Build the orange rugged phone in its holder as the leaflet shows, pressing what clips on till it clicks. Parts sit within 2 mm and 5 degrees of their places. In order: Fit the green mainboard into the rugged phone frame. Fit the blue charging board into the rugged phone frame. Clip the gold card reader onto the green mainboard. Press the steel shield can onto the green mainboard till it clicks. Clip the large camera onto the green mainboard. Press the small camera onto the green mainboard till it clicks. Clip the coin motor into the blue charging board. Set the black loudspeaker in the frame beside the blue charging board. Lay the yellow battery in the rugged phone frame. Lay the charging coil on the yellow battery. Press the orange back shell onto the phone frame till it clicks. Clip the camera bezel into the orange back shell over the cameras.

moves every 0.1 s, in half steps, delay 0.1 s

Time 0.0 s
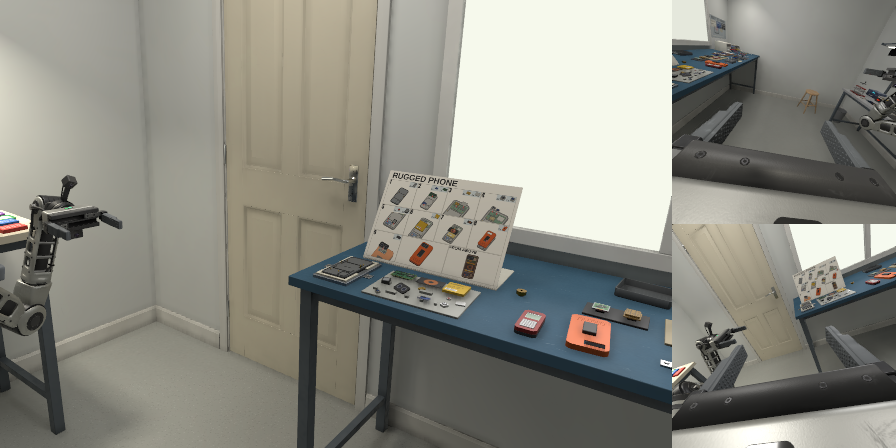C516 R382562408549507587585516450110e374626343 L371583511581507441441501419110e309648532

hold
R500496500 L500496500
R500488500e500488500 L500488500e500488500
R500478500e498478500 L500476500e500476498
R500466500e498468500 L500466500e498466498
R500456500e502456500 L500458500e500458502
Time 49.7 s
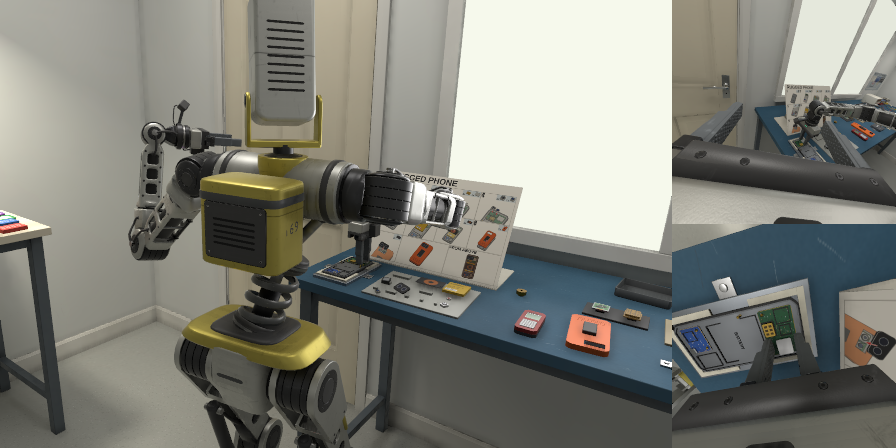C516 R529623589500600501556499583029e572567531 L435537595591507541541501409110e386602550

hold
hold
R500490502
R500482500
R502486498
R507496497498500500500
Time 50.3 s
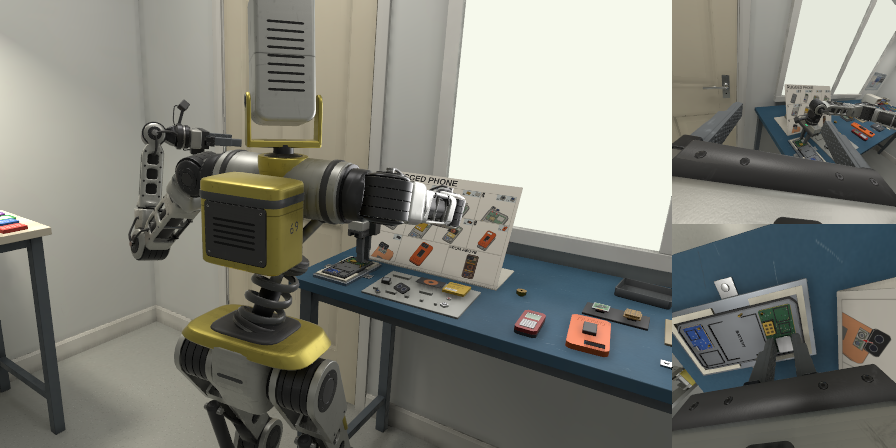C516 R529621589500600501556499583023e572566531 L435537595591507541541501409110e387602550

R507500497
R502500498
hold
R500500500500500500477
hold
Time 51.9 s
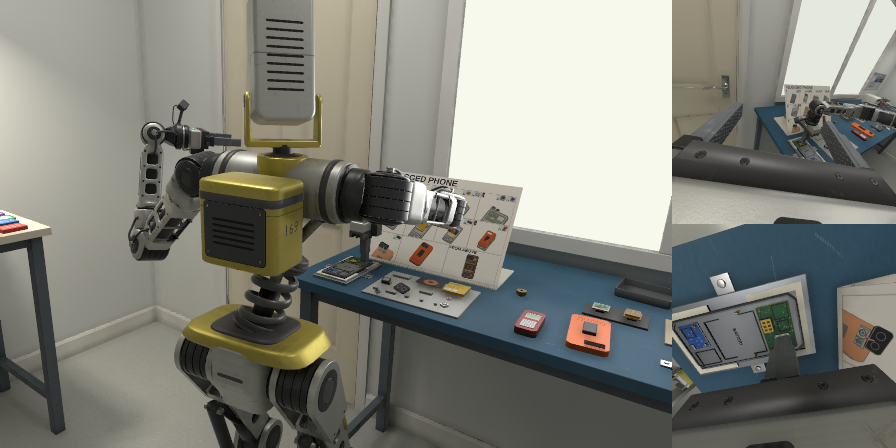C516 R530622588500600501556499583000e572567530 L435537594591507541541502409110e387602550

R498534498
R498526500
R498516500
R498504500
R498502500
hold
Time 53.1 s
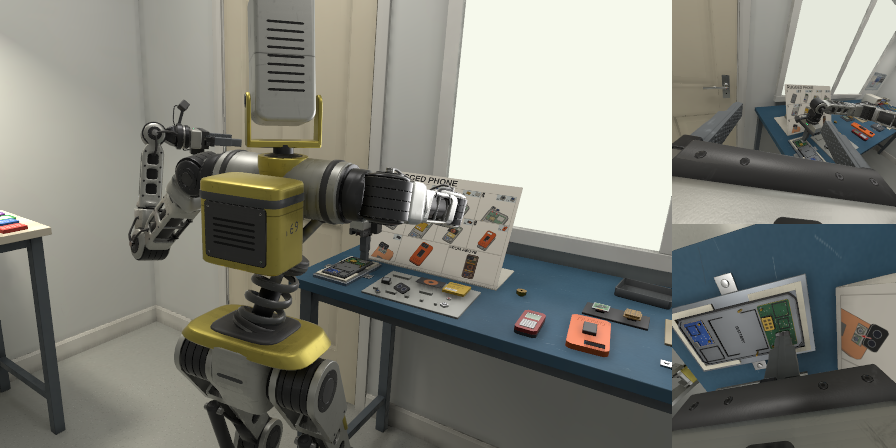C516 R530620588500600500556500583000e573566530 L435537595591507541541501409110e386602550

R517458477522506501500
R532470456536512502524
R550482431543518499500
R559490417541522499500
R564496416527524498500
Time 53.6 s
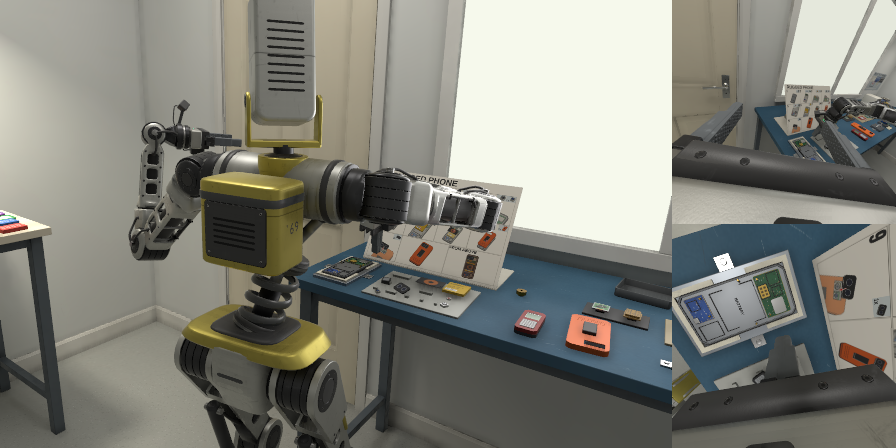C516 R539611576502596529564476573000e588564516 L435537595591507541541501409110e387602550

R568500423513524497500
R574502436505524497500
R581502442498526500500
R582504434494524507500
R579506421492522517500
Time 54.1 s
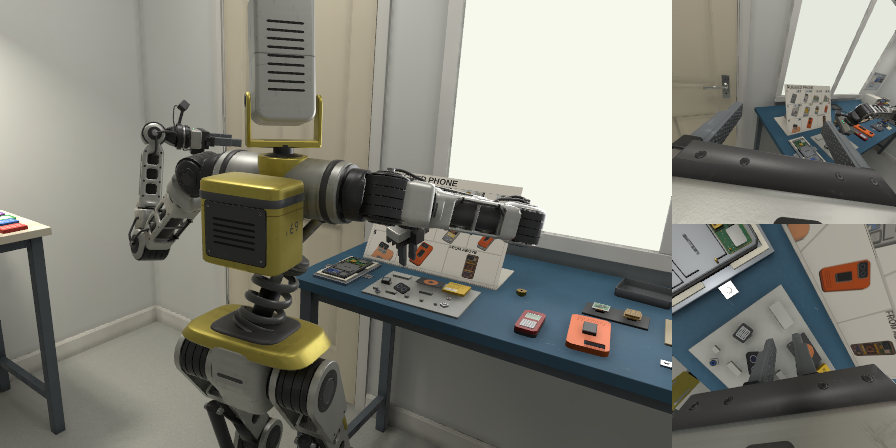C516 R559611557511593536579470553024e601563487 L435537595591507541541501409110e387602550

R564504404496518526500e501476347
R549506390501516533500e483454328
R537510389505512534500
R524512401509510533500
R515520432507508524500
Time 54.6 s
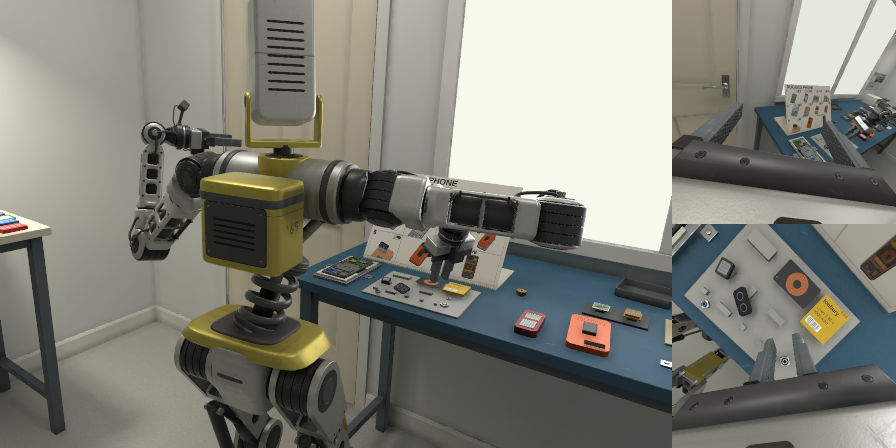C516 R574613527488592537592496539024e596547438 L435537595591507541541501409110e387602550

R509530469504506511500
R506532491
R502524498
R500514500
hold
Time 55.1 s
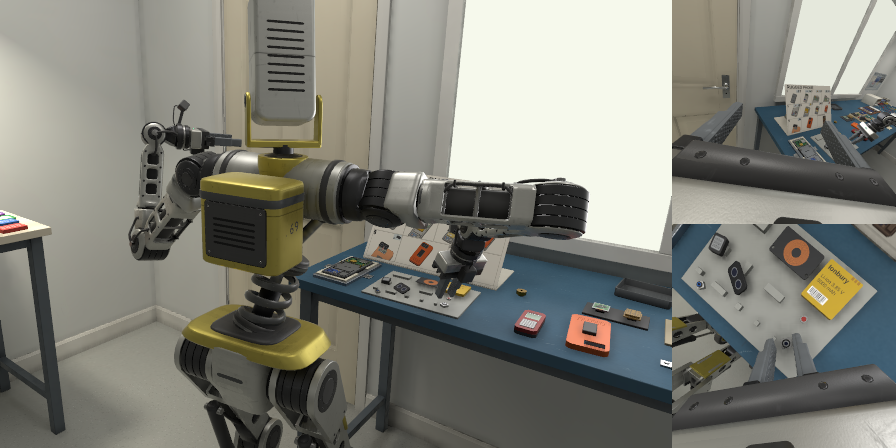C516 R575619523484591539593500537024e594544434 L435537595591507541541501409110e387602550

hold
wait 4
R500504500500502500500
R500508500
R500516500
R500520500
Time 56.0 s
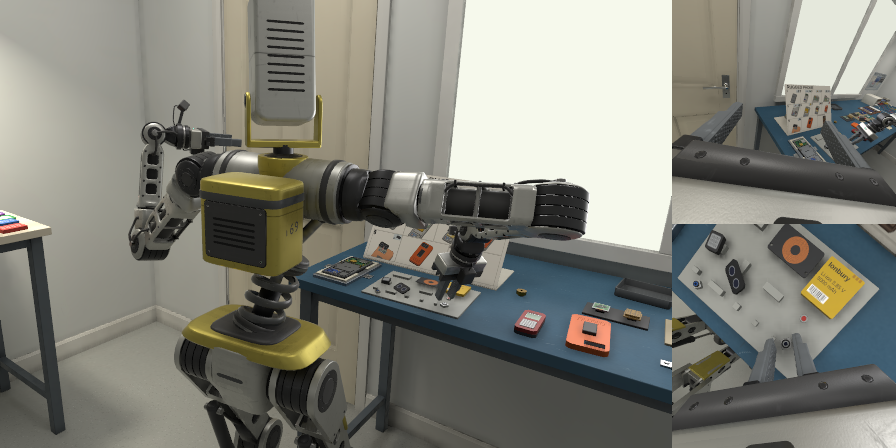C516 R575620523485591539593500536024e594544435 L435537595591507541541501409110e387602550

R500516500
R500510500
R500506500
hold
hold
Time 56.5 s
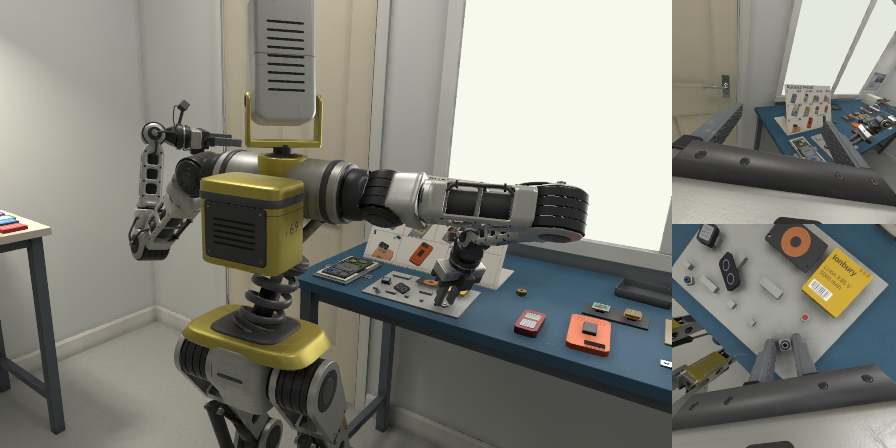C516 R575624523485591539593500536024e595545436 L435537595591507541541501409110e387602550

hold
R500500500500502500476
hold
hold
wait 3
R500490500
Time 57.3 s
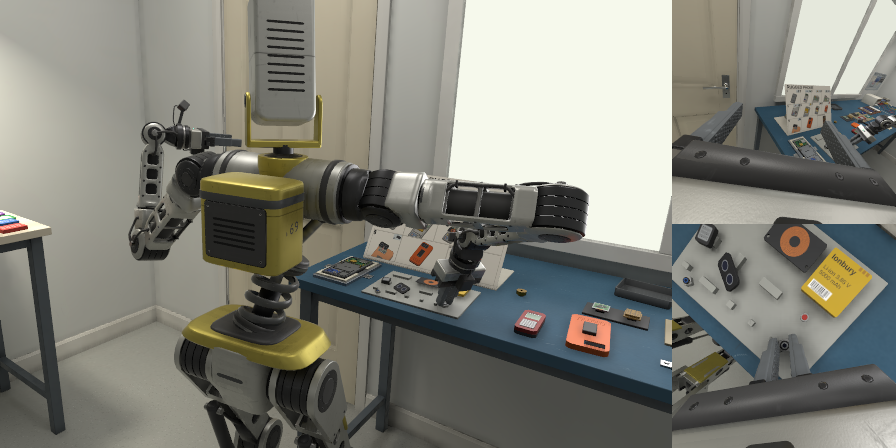C516 R575624523485591539594500535015e595545436 L435537595591507541541501409110e387602550

R500478500
R502460502
R499448512499502496500
R500456547493510486500
R497470585491520475500
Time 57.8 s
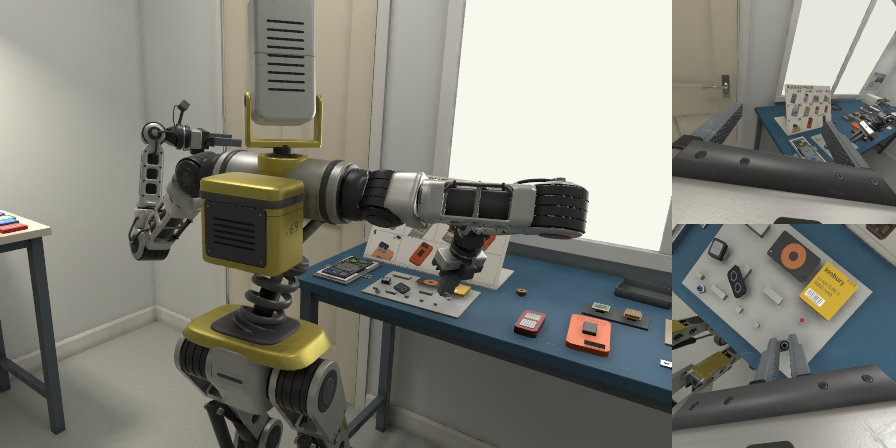C516 R575615525489592538594498533015e596547438 L435537594591507541541501409110e387602550

R482484609493528476500
R462492615498532481500e529580672
R440498605504534491500e508554668
R417500586507534504500e488540647
R405502567509534516500
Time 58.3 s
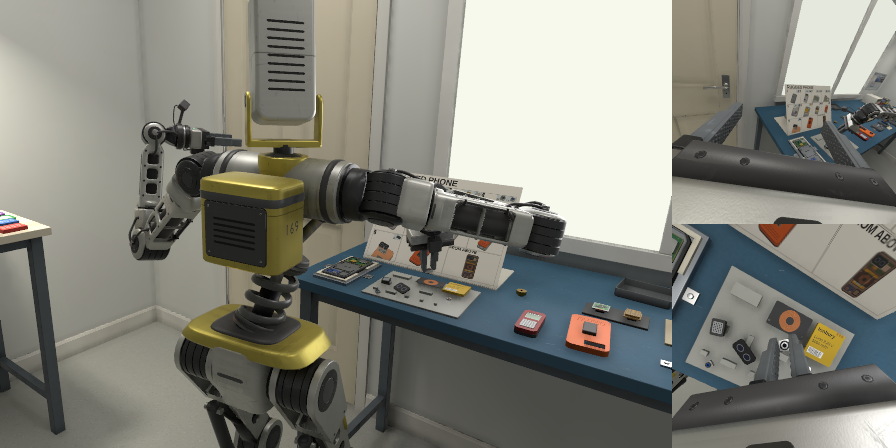C516 R567612551512593535598484510015e603563473 L435537595591507541541501409110e387602550

R405502559509534523500
R413502560509532525500
R419500570507532524500e458520589
R422500581506534520500e448510597
R426498592504536509500
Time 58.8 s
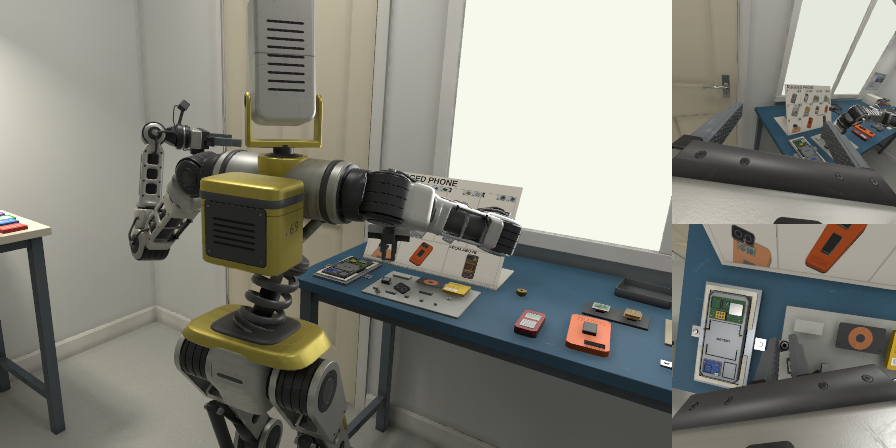C516 R543612570506592539597503478015e594573502 L435537595591507541541501409110e387602550

R430502593500536498500
R435502588498536489500
R448510568499530487500
R468522544502518490500
R487530522501508494500
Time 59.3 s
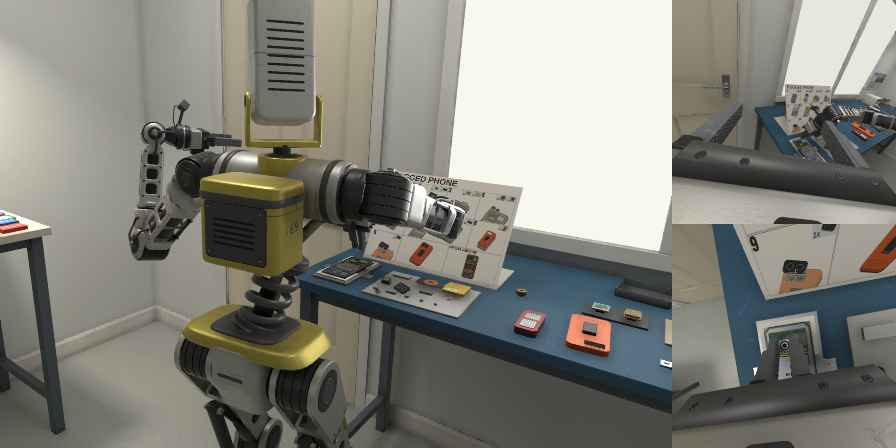C516 R524613593520592535585501447015e570573530 L435537595591507541541501409110e387602550

R497526505
R500516500
hold
hold
R500500500
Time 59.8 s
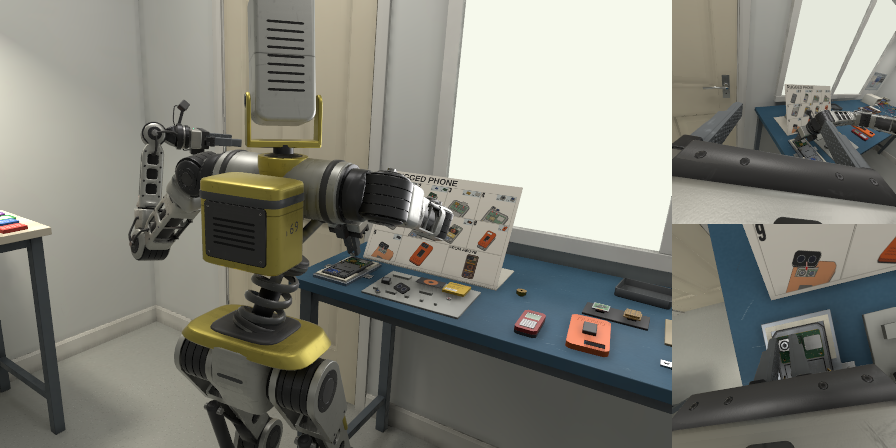C516 R523618596524591535583499444015e566575532 L435537595591507541541501409110e387602550

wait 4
R500504500
R498506500
R498510500
R500512502
R502512502
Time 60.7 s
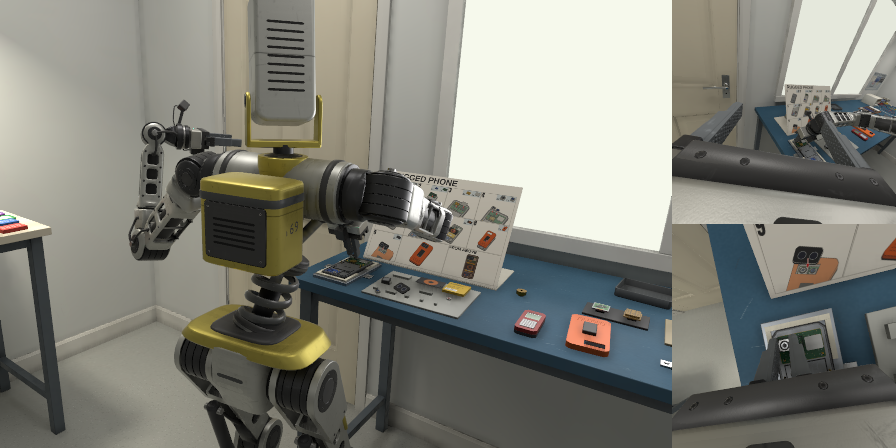C516 R522620596524591535583500444015e565576532 L435537595591507541541501409110e387602550

R500508500500502500500
R500504498
R500504498500500500500
hold
hold
R502508500
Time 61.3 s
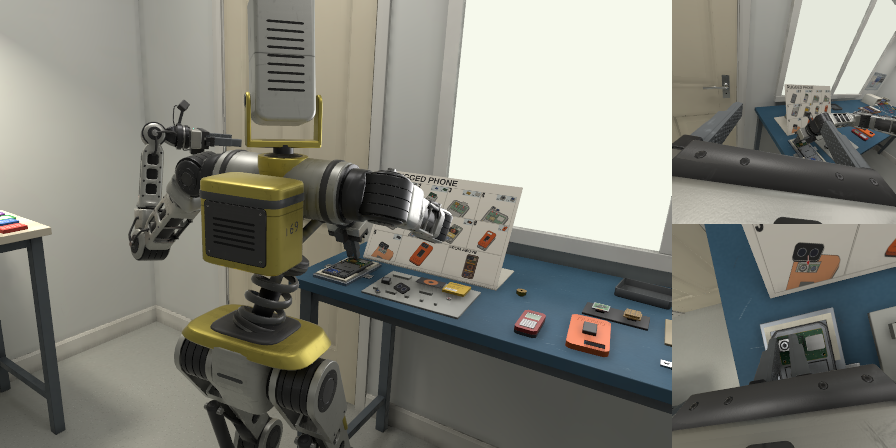C516 R522621596524591535583500444015e565576532 L435537595591507541541501409110e387602550

R502512502
R503518503
R503524503
R503526503
R503528503
